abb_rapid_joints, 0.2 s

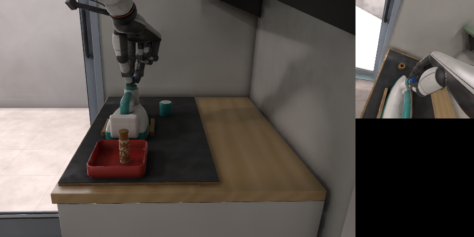R joints 13 22 102 39 35 -77, 709 -44 948, 4 6 -100, 95 32 6, 8, tips 21 52 176, 34 82 177, 9 80 176, -14 61 80, -31 60 72. Torso joints 493. Base. Camera 84 -648 1157, 76 54 -36, 58 -81 1
MoveAbsJ [13.3,22.4,101.5,39.4,34.9,-77.3], vmax, fine, tool0;
g_MoveTo 7.6;
Set_thumb [21.2,51.9,175.8];
Set_index [33.7,81.6,177.4];
Set_middle [9.2,79.9,175.8];
Set_ring [-14.0,61.4,79.7];
Set_little [-31.4,59.9,72.0];
Set_torso [493.2];
Set_base [0.0,0.0,0.0];

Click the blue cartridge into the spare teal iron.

MoveAbsJ [13.2,23.6,102.1,40.8,33.9,-78.6], vmax, fine, tool0;
g_MoveTo 0.0;
Set_thumb [25.1,80.9,163.8];
Set_index [30.8,67.4,172.4];
Set_middle [8.2,67.9,170.7];
Set_ring [-14.1,61.6,79.5];
Set_little [-31.0,59.9,71.8];
Set_torso [492.0];
Set_base [0.2,0.1,0.0];
